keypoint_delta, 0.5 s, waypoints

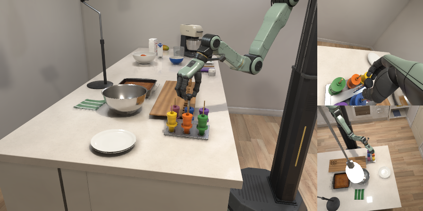R 143 396 1097, -1 100 1, -86 0 -51, 39, tips 19 27 149, 31 85 150, 8 85 149, -14 49 79. Base. Camera 588, 0 38 92, 100 0 0

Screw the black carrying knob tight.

R498500500469500530534501469t500500500i500501500m500500500r500500499 B500500500
